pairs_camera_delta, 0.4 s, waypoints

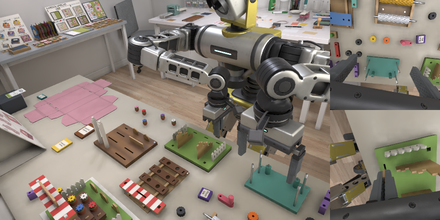R 187 78 866, 11 83 54, -69 45 -56, 3. L 224 117 551, 12 84 54, -63 -36 69, 110. Base. Camera 617, -12 -84 -54

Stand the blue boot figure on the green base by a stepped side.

R: position x=+4 y=+17 z=+10 rotation rx=-0.3 ry=+0.0 rz=-0.2 grip=-3 | L: position x=+0 y=+0 z=+0 | base forward=+0 left=+0 turn_left=+0.0
